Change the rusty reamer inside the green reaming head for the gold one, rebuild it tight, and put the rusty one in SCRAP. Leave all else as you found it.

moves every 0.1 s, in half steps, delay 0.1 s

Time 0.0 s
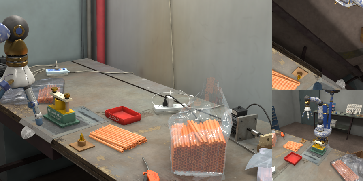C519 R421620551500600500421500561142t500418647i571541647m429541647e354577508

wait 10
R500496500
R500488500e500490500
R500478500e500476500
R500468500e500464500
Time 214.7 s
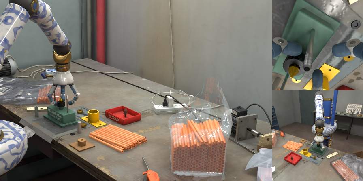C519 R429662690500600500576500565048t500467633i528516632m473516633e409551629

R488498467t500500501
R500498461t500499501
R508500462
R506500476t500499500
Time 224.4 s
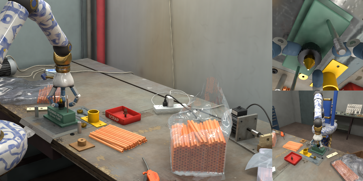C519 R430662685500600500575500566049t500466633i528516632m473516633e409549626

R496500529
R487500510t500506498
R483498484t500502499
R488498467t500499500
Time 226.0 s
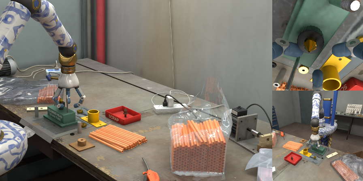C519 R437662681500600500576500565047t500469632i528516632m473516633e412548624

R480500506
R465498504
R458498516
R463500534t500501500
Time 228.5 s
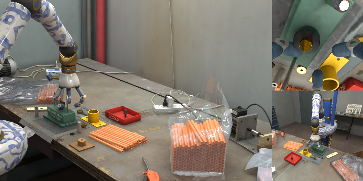C519 R436662682500600500576500565047t500468632i528516632m473516633e412549625

R467498494
R473498492
R481500494
R486500503
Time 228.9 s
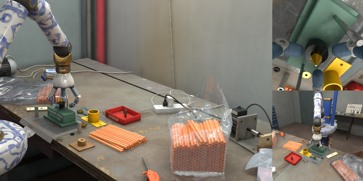C519 R431662681500600500575500566047t500468632i528516632m473516633e409547624

R483500508
R484500506
hold
hold
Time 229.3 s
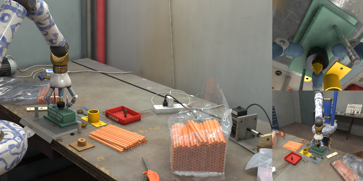C519 R428662682500600500576500565047t500468632i528516632m473516633e407547624

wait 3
R500500500500498500500t500504500i496498500m504498500
R500500500500494500500
R500500500500486500500
R500500500500480500500t500502500i499500500m501499500
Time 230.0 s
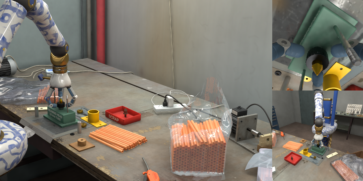C519 R428662682500600500574500567041t500471632i525514632m475515633e408547624

R500500500500474500500i499500500
R500500500500474500500
R500500500500482500500
hold
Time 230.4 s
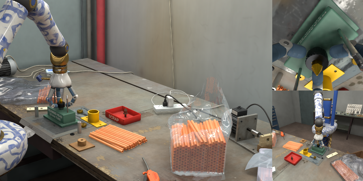C519 R428663682500600500562500578038t500473632i524514632m476514633e409547624

hold
Rt500502500i498499500m502499500
R500500500500502500500t500504500i496497500m504498500
R500500500500504500500t500504500m504498500
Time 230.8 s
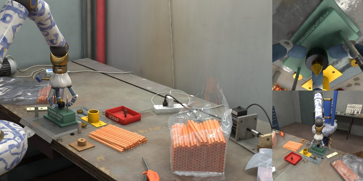C519 R428663682500600500560500580036t500474632i523513632m477513633e409547624

R500498500500504500500t500504500i496498500m504498500
R500498500500510500500t500503500i496498500m504497500
R500500500500520500500t500498500i496498500m500499500
R500500500500550500500t500499499i499500500m501499499
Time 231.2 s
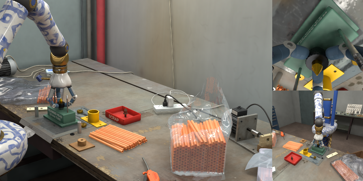C519 R428663682500600500564500576028t500478633i519511633m481511633e409547624

R500500500500572500500t500506496i492496495m509495494e487500505
R501500498500554500500t500512494i486492490m516490489
R501500498500522500500t500515491i480489484m521486483
Rt500514492i481490485m519486485
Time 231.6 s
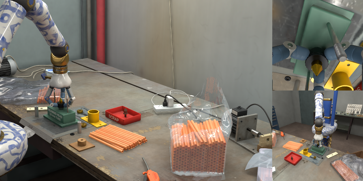C519 R428663682500600500588500548026t500478631i518509632m483513632e407547625

R498498499t500511494i484493489m514488489
Rt500509495i486494491m512489491
hold
Rt500508496i488495493m510491493
R498498499500498500500t500503499i496498498m504497498
R498498499500496500500t500499500i501500500m499500500
R500498500500492500500t500498500i501501500m499500500
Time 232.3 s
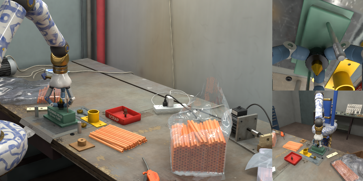C519 R428663682500600500588500548026t500478632i518509632m483513632e407547625

R500500500500484500500t500498500i501501500m499500500
R500500500500450500500t500498499i502501499m499500499
R498500499500424500500t500497499i503501499m497501499
R500498500500442500500t500497500m497502499
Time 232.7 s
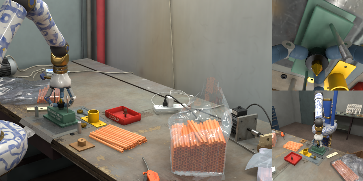C519 R428663682500600500578500562031t500476632i520511632m481514633e408547624

Rt500499500i503502500m497501500
R500500500500496500500t500500501i502502501m498500501
Rt500500501m499499501
Rt500503501i498500501m501497500
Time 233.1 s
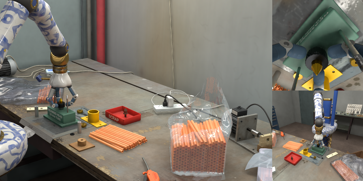C519 R428663682500600500560500580037t500474632i523512632m478515632e410547623

Rt500505501i496499501m504496500
R500500500500502500500i496498500
R500500500500504500500t500504500i496498500m504497500
R500498500500504500500t500498500i495497500m500499500
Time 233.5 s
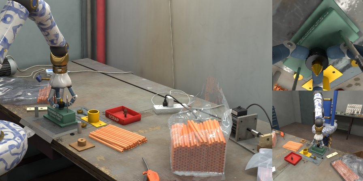C519 R428663682500600500560500580029t500478633i520511633m480512633e410547623

R500498500500510500500m499500500
R500500500500520500500t500502498i497498498m504497498
R501500498500550500500t500509495i489494492m513493492
R501500498500572500500t500510495i488494492m514492492
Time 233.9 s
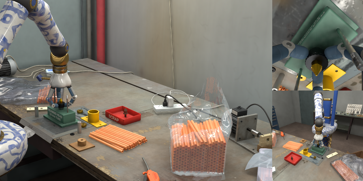C519 R428663682500600500569500572028t500477632i518509633m481512633e409547624

R500500500501554498500t500510495i486494491m513490491
R500498500501522498500t500511494i483495489m514487489
R501498498500504500500t500512493i480496487m515485487
Rt500514492i478495485m517483485
